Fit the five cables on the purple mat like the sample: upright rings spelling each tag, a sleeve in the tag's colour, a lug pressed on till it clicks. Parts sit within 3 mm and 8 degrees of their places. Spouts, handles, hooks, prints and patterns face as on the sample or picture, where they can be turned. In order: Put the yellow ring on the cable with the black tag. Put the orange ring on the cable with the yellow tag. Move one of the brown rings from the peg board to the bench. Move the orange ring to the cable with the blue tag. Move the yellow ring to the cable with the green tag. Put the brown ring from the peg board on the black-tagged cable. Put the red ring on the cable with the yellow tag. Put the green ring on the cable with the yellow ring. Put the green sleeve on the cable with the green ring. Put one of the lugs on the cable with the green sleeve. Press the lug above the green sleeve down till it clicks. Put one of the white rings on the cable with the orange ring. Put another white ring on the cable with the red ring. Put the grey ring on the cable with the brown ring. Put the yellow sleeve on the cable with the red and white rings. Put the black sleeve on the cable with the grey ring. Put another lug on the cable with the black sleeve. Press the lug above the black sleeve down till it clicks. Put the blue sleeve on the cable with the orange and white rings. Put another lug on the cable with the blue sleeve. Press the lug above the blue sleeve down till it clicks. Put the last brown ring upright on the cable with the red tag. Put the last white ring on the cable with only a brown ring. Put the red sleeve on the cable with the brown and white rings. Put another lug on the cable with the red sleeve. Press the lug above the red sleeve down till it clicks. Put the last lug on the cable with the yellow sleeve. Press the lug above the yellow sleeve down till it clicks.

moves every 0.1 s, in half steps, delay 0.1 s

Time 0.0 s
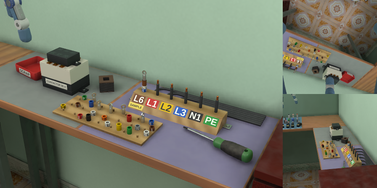C529 R441547399500600500419500559142t500418647i571541647m429541647e384454349

hold
B502499500
B508497499
B516494498
B524491497
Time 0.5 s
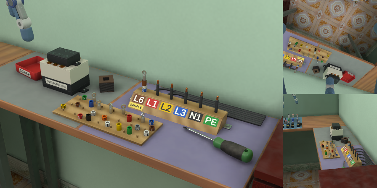C529 R442546400500600501419500559142t500418647i571541647m429541647e385454349

B531488496
B536486495
B541484494
B545483493
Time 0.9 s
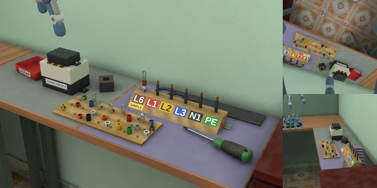C529 R455547407500600500420500560142t500418647i571541647m429541647e396454356

B547482493
B547482494
B547482494
B545483494
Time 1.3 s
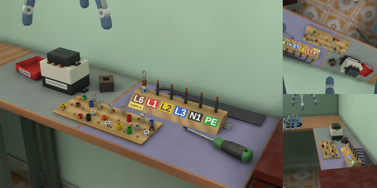C529 R474547417500600500421500561142t500418647i571541647m429541647e414454367

B541484494
B535486495
B529489496
B522492497
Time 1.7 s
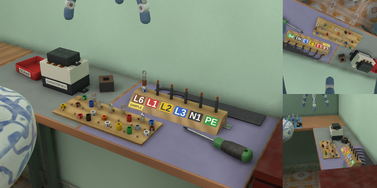C529 R490547425500600500422500562142t500418647i571541647m429541647e430454376

B515494498
hold
hold
hold
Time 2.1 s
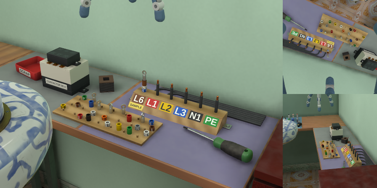C529 R495547427500600500422500563142t500418647i571541647m429541647e436454380

hold
hold
R488524500500504500500
R473552503500508500500
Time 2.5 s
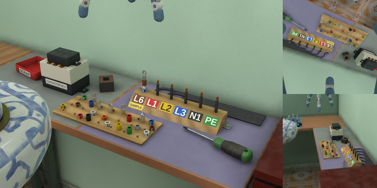C529 R495547427500600500422500563142t500418647i571541647m429541647e436454380

R461580506498514501500
R452596507500520500500
R448604507500522500500
R447606506500524500500
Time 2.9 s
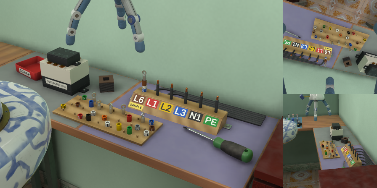C529 R486564428500600500430500572142t500418647i571541647m429541647e437455383

R448606504500524500500
R448604507502524499500
R448604507502524499500
R449602506500522500500
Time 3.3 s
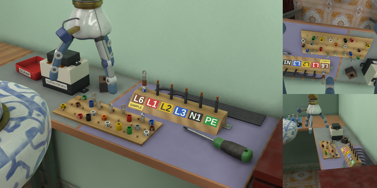C529 R476587430500600500444500583142t500418647i571541647m429541647e443457394

R457586504500518500500
R466566503500512500500
R481536503
R494512502
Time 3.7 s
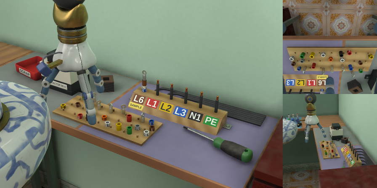C529 R467604431500600499453501588142t500418647i571541647m429541647e449464409

R500500500503500501500
hold
hold
Rt500504499i498499499m502499499
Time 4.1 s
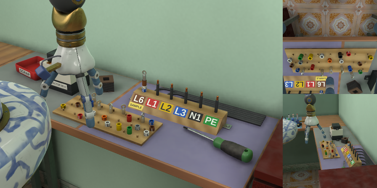C529 R467604431500600500453500588142t500418647i571541647m429541647e450465410

Rt500509502i489494503m511494503
Rt500532507i478488506m522488506
Rt500532506i478488505m522488505
Rt500532504i478487503m522487503
Rt500525499i478487500m522487500
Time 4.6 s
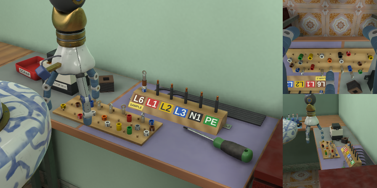C529 R467604431500600500453500588104t500444653i554531651m446531651e450465410

Rt500519498i479487499m521487499
Rt500514497i479488497m521488497
Rt500512495i484491496m516491496
Ri489494495m511494495
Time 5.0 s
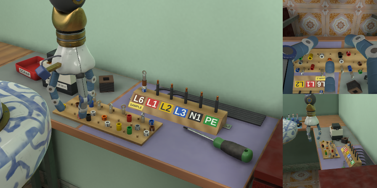C529 R467604431500600500453500588048t500471651i529517651m471517651e450465410

Rt500505497i495497497m505497497
hold
R499500503500498500500t500504500i497498500m503498500
R492506517500494500500t500503499i498499499m502499499
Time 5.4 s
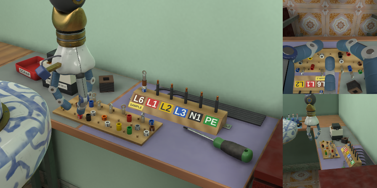C529 R467604431500600500453500588027t500479647i518511647m482511647e450465410

R484514534500486500500i498499499m502499499
R477522550500474500500t500502499
R474524559500466500500i499499500m501499500
R471526563500462500500
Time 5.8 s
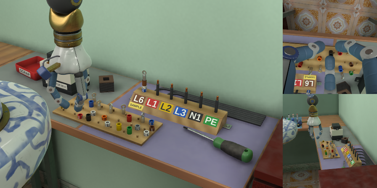C529 R464607438500600500442500581021t500482646i516509646m484509646e449467415

R471526563500462500500
R471526563501460502500
R471524563503460501500
R472524560503462501500
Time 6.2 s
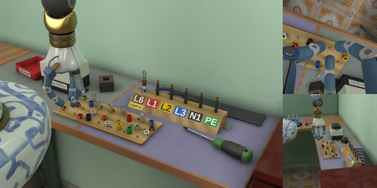C529 R458613452500600499422500562019t500483646i515509646m484509646e447473425

R472524560500464500500
R475522554500470500500
R480520546502478499500e483524530
R488510526e487514517
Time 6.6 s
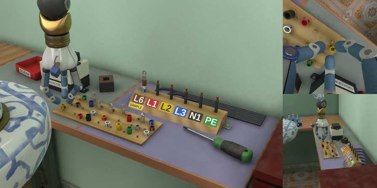C529 R452618463500600499409500541019t500483646i515509646m485509646e445480433

Re496504505
R500500500501500502500
hold
hold
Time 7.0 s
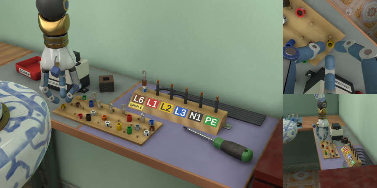C529 R451619466500600500408500539019t500483646i515509646m485509646e444481435

R499506498
R501514497500498500500
R501518497
R499518498
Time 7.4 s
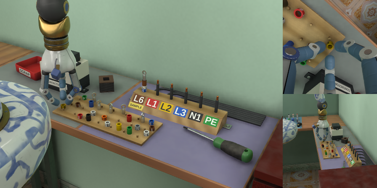C529 R451621465500600500408500538019t500483646i515509646m485509646e444482436

R499514498
R500510500
R500508500
R500506500
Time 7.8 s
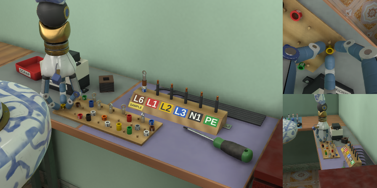C529 R451623465500600500408500538019t500483646i515509646m485509646e445485438

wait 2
R500500500
R501498502
hold
R500498500
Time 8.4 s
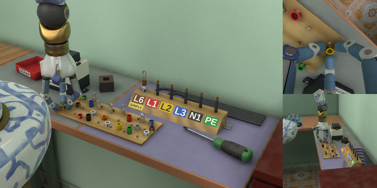C529 R451624466500600500408500538019t500483646i515509646m485509646e445485438

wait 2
Rt500501501i499500501m501500501
Rt500504501i497498501m503498501
Ri496498500m504498500
Rt500505500i495497500m505497500
R500500500t500506500i495497500m505497500
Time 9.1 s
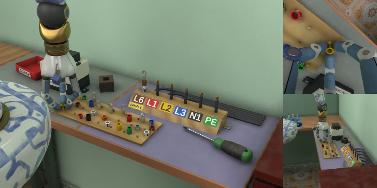C529 R451623465500600500408500538014t500486647i513508647m486508647e445485438

Rt500504500i499500500m502499500
Rt500501499i498499499m502499499
R500498500i498499498
R500496500
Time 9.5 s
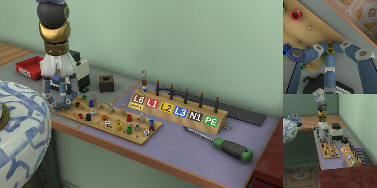C529 R451623465500600500408500538010t500488648i512507648m488507648e445485438

R500492500
R503486501
R519478497
R542470495500498500500
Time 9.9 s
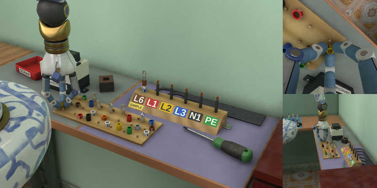C529 R451622466500600500408500538010t500487647i512507647m488507647e445484437

R572468490
R594468488500498500500
R607472486500496500500e554490466
R610474487e552496467
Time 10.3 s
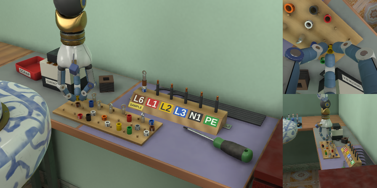C529 R464615464500600500407500537010t500487647i512507647m488507647e453480430

R608476488500496500500
R610478487
R612480486499498498500
R610480487499496498500
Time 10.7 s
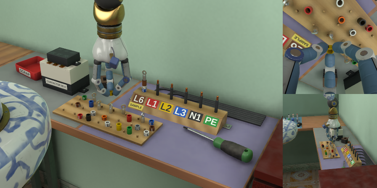C529 R487610461499600500406499535010t500487647i512507647m488507647e465480423

R610482487
R612484486502496499500
R610484487
R612484486500498500500
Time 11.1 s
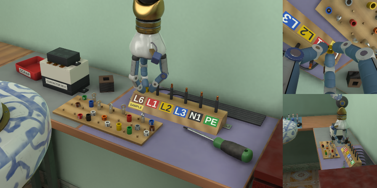C529 R510606459499600500405499532010t500487647i512507647m488507647e476483418

R610486487500496500500
R607490486
R590496488501498497500
R568500492
